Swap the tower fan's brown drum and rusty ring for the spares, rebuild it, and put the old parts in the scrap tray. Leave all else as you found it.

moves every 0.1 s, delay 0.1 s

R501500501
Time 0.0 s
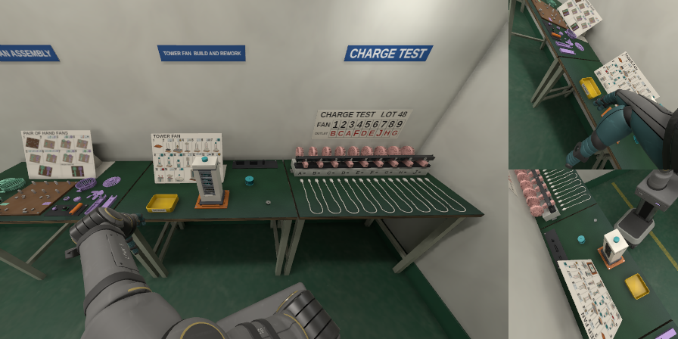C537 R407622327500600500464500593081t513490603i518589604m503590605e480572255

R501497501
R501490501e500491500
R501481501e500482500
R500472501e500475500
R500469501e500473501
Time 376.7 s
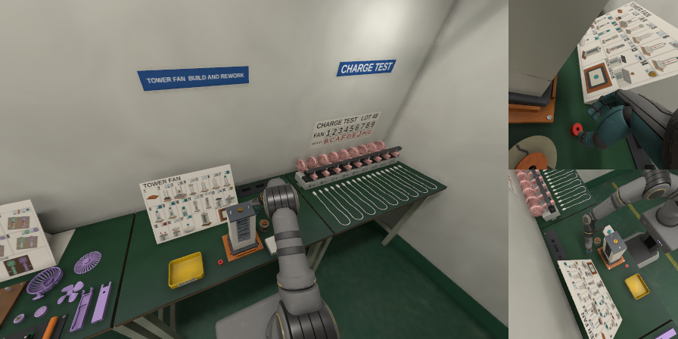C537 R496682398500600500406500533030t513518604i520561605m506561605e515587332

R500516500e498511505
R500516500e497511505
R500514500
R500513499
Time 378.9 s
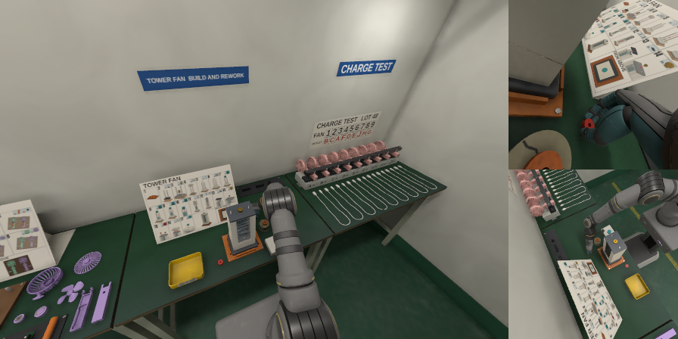C537 R496691398500600500406500533014t513525604i520550605m505553605e515592334

R500488500
R500475498500498500500t501509498i500495499
R500463495500494500500m500495498
R500451492500489500500t500510498
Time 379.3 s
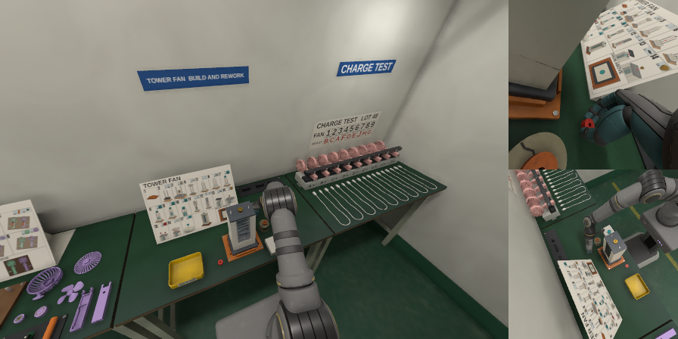C537 R496687398500600500405500533014t513525604i520550605m506553605e515590333

R499442490500486500500t500511497i499494498m499494498
R499436488499485500500t501512496
R499433488499484500500t501513496m499493497
R499432487499483500500
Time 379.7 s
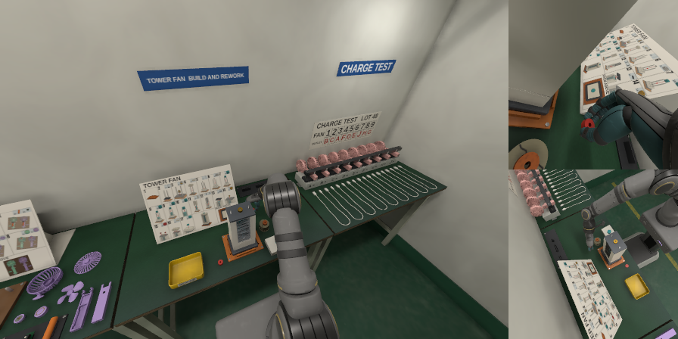C537 R495669395500600500402500519013t512526604i520550605m505553605e515579327

R499432486499482500500e499479482
R499432485499481500500
R498433484499479500500
R498436481500475500500
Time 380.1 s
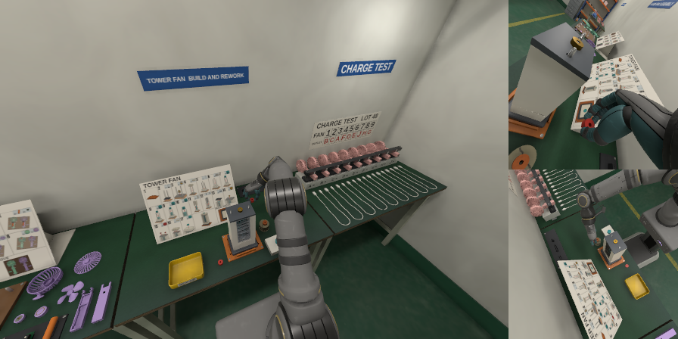C537 R495645390500600500400500498013t512526604i520550605m505553605e515571320

R498440478499471500500
R497454475499468500500
R497474474499465500500
R497491473499464500500
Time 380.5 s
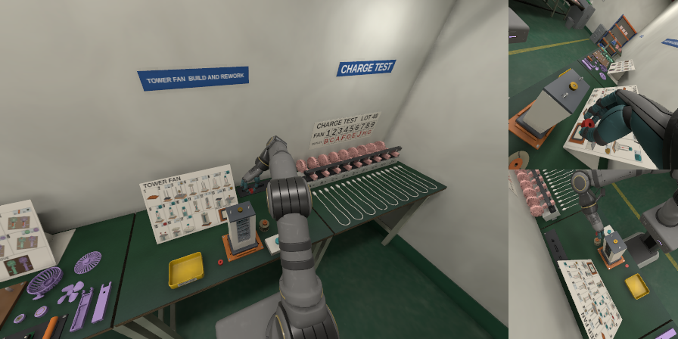C537 R494623381500600500408500462013t512526604i520550605m505553605e516568317

R496501472499463500500
R496503473499464500500
R497502475499466500500
R498502480499472500500
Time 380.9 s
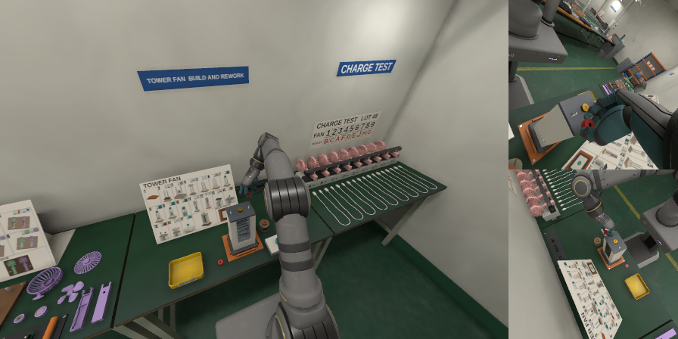C537 R493623372500600500433500426013t512526604i520550605m505553605e514567316

R499504486500481500500
R499506492500490500500
R500505496
R500503498
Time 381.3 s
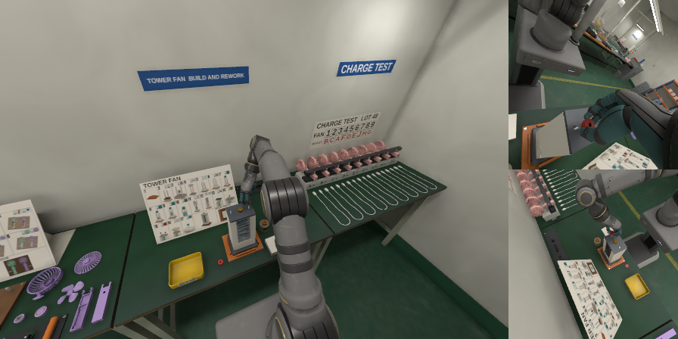C537 R492624367500600500450500413013t512526604i520550605m505553605e513567315

hold
R500500500500499500500
hold
hold
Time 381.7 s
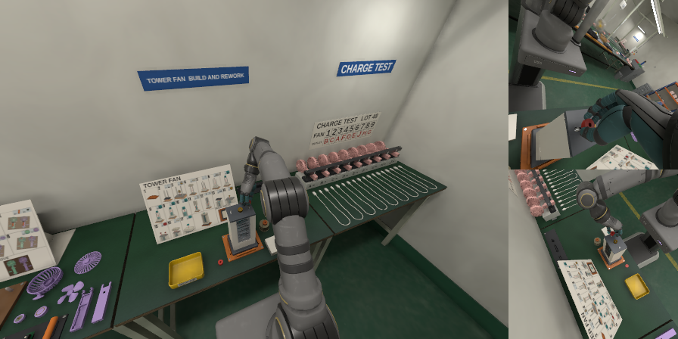C537 R492625367500600500451500413013t512526604i520550605m505553605e513567315

hold
R502504500i498493498m500493497
R503509500
R502510500
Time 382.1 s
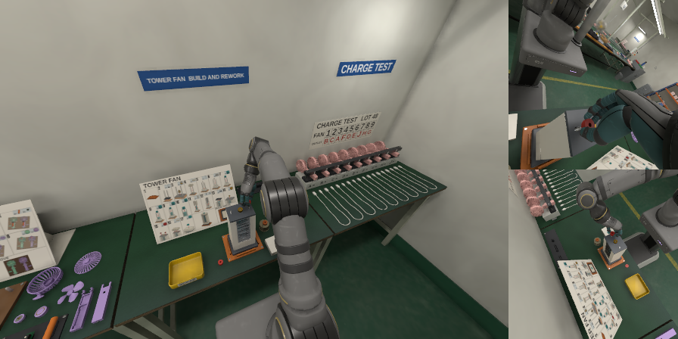C537 R492626367500600500451500413013t512526604i520550605m505553605e513567315

R501508500
R501505500
R501503500
hold
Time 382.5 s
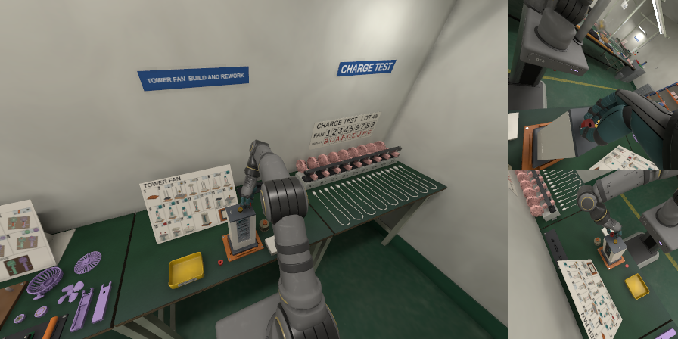C537 R493629367500600500451500413013t512526604i520550605m505553605e513567315

hold
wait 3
R500503501500502500500e496501500
R499506501500506500500
R499506501500513500500
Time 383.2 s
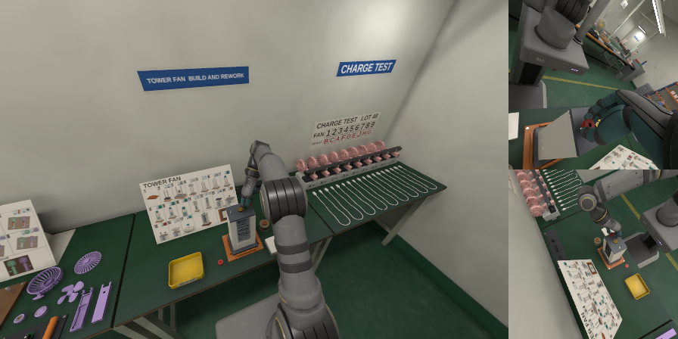C537 R492630367500600500449500414013t512526604i520550605m505553605e512567315

R500503500500523500500
R500501500500539500500
R499500501500553500500
R499500501500562500500
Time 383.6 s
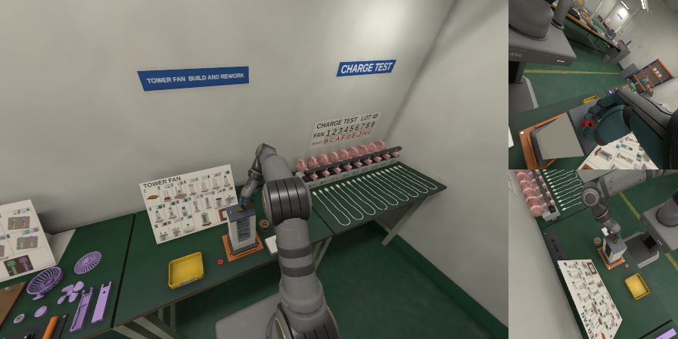C537 R492630367501600500419501441013t512526604i520549605m505552605e515562310

R500500502500566501500
R500500502500566501500
R501500502500566500500
R501500502500566500500
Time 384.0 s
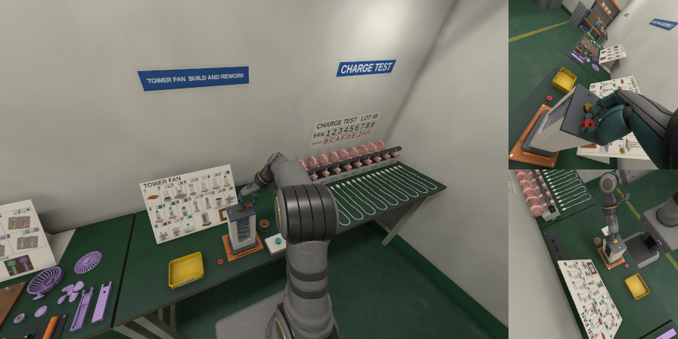C537 R492630367500600499401500516013t512526604i520549605m505552605e519554294

R502501502500566500500
R502501502500560500500
R502501501501552500500
R502501501501546499500
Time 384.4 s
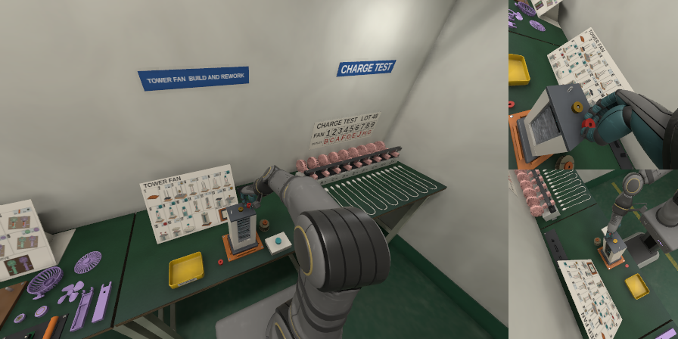C537 R492630367500600499438501578013t512526604i520550606m505553605e524551279

R501501501501542499500
R501501501500540500500
R500501501500539500500
R501501501500542499500
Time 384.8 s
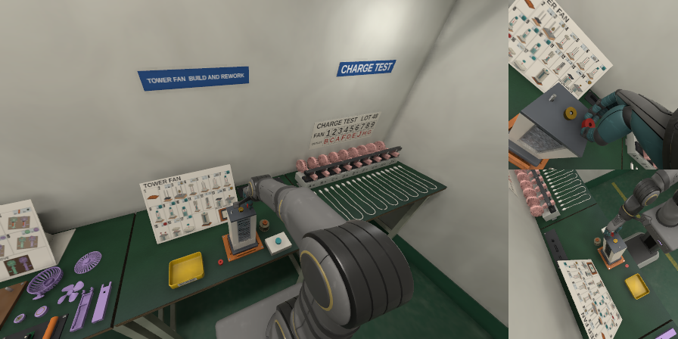C537 R492630367499600499482501598013t512526604i520550606m505553605e524551275

R502501502500547498500
R503501503500553498500
R504501503501559499500
R504500502501563499500
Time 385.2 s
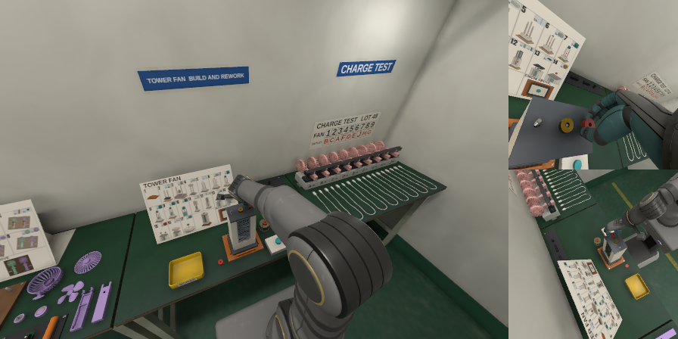C537 R492630367499600499541501591013t513526604i520550606m505553605e520551280

R503500501500566498500
R503501501499567498500
R502501500499568498500
R503501500499568499500m500495498
